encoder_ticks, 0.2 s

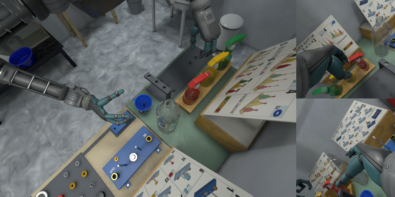R joints 79 97 -123 121 -99 -40 -101, 456 -340 231, 52 86 4, 86 -52 0, 95, tips 15 -8 124, 21 101 126, 4 102 125, -13 102 121. L joints 97 25 -90 102 65 -78 68, 542 -13 299, -4 2 -100, -98 21 4, 35, tips 15 -22 125, 24 -72 126, 6 -71 125, -10 -41 66. Torso joints 379. Base. Camera 693 -392 710, -34 24 -91, 73 68 -9
2943,3152,650,3424,919,1589,895,95,15,-8,124,21,101,126,4,102,125,-13,102,121,3150,2330,1027,3210,2786,1160,2820,35,15,-22,125,24,-72,126,6,-71,125,-10,-41,66,379,0,0,2048

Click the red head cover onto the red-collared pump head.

2943,3152,650,3424,919,1588,894,94,16,-9,124,21,101,126,4,102,125,-13,102,121,3156,2355,1036,3247,2797,1143,2826,35,15,-21,125,24,-72,126,6,-71,125,-10,-41,66,379,0,0,2048
